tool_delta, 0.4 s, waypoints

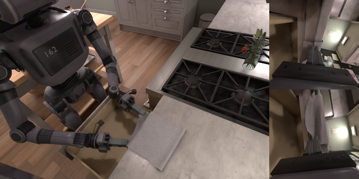R -129 665 269, 99 10 -9, 10 -99 -2, 3. L -42 644 411, 75 10 -65, 8 -100 -5, 2. Camera 1537, -10 74 66, 99 13 0

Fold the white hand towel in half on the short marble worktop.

R497493507500500500497 L499482515500500499499
